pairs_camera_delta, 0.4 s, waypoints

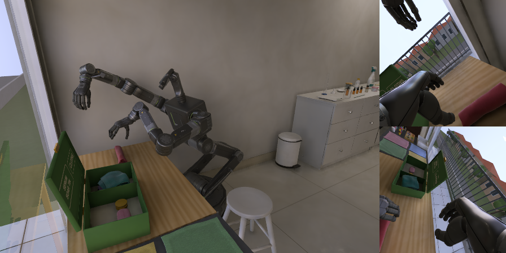R -601 -116 1319, 2 94 35, -10 35 -93, 28, tips 15 26 124, 21 68 126, 4 68 125, -13 69 122, -28 71 109. L -435 63 1396, -21 95 25, 89 8 44, 74, tips 15 -2 124, 21 -91 125, 4 -91 125, -12 -91 121, -27 -91 108. Base. Camera 1419, -1 -94 -35

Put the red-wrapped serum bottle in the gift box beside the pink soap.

R: position x=+0 y=+0 z=+0 rotation rx=+0.0 ry=+0.0 rz=+0.1 grip=+1 thumb thumb_x=+0 thumb_y=+0 thumb_z=+0 index index_x=+0 index_y=+0 index_z=+0 middle middle_x=+0 middle_y=+0 middle_z=+0 ring ring_x=+0 ring_y=+0 ring_z=+0 little little_x=+0 little_y=+0 little_z=+0 | L: position x=-21 y=+29 z=+86 rotation rx=+0.5 ry=-0.4 rz=-0.3 grip=-1 thumb thumb_x=+0 thumb_y=-1 thumb_z=+0 index index_x=+0 index_y=+0 index_z=+0 middle middle_x=+0 middle_y=+0 middle_z=+0 ring ring_x=+0 ring_y=+1 ring_z=+0 little little_x=+0 little_y=-2 little_z=+0 | base forward=+0 left=+0 turn_left=+0.0
